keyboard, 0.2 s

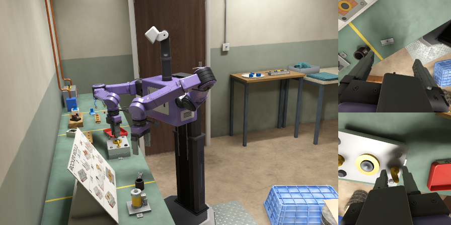R -350 664 1683, 0 100 1, -63 -1 78, 36. L -161 613 1352, 0 100 0, 48 0 88, 94. Base. Camera 755, -1 31 95, 100 4 0

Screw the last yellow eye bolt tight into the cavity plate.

R> d1 w1
